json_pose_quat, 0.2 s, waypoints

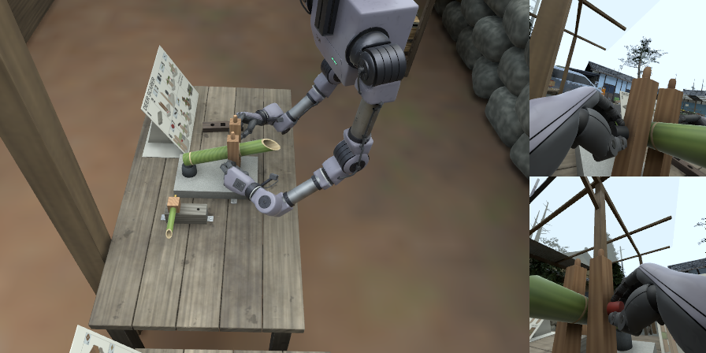R 332 -127 176, 68 68 -29, 59 -27 76, 14, tips 13 32 124, 22 61 125, 5 62 126, -12 43 56, -28 40 51. L 391 22 180, -6 -90 -43, -82 29 -50, 15, tips 12 -30 124, 22 -60 125, 5 -61 125, -12 -43 55, -28 -40 51. Base. Camera 646 1003 1327, -23 -60 -76, -95 31 5
{"right": {"position": [0.332, -0.127, 0.176], "rotation": [0.039, 0.529, 0.604, 0.594], "gripper": 0.014, "thumb": [0.013, 0.032, 0.124], "index": [0.022, 0.061, 0.125], "middle": [0.005, 0.062, 0.126], "ring": [-0.012, 0.043, 0.056], "little": [-0.028, 0.040, 0.051]}, "left": {"position": [0.391, 0.022, 0.180], "rotation": [0.269, 0.374, -0.757, 0.463], "gripper": 0.015, "thumb": [0.012, -0.030, 0.124], "index": [0.022, -0.060, 0.125], "middle": [0.005, -0.061, 0.125], "ring": [-0.012, -0.043, 0.055], "little": [-0.028, -0.040, 0.051]}, "base": [0.000, 0.000, 0.000]}

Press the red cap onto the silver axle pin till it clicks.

{"right": {"position": [0.335, -0.121, 0.175], "rotation": [0.039, 0.527, 0.607, 0.594], "gripper": 0.000, "thumb": [0.021, 0.075, 0.100], "index": [0.020, 0.040, 0.116], "middle": [0.005, 0.038, 0.113], "little": [-0.027, 0.040, 0.051]}, "left": {"position": [0.387, 0.014, 0.177], "rotation": [0.273, 0.371, -0.757, 0.463], "gripper": 0.000, "thumb": [0.021, -0.072, 0.102], "index": [0.020, -0.039, 0.115], "middle": [0.005, -0.040, 0.114], "little": [-0.028, -0.041, 0.051]}}
